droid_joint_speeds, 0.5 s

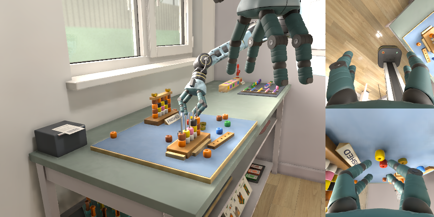R joints 98 112 -123 119 -78 43 40, 365 -389 62, 40 39 -83, -70 71 0, 34, tips 19 -25 131, 19 25 131, -19 25 131, -19 -25 131. L joints 114 48 -97 105 -72 96 -33, 446 184 289, 0 0 -100, 0 -100 0, 112, tips 19 66 131, 19 -66 131, -19 -66 131, -19 66 131. Torso joints 639. Base. Camera 684 526 337, -21 -94 -26, -97 23 -4

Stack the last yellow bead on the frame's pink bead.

[-0.02, -0.05, -0.06, -0.04, 0.02, -0.08, -0.04, 0.84, 0.000, 0.016, 0.000, 0.000, -0.018, 0.000, 0.000, -0.018, 0.000, 0.000, 0.015, 0.000, 0.00, 0.00, 0.00, 0.00, 0.00, 0.00, 0.00, 0.00, 0.000, 0.000, 0.000, 0.000, 0.000, 0.000, 0.000, 0.000, 0.000, 0.000, 0.000, 0.000, 0.000, 0.000, 0.000, 0.000]
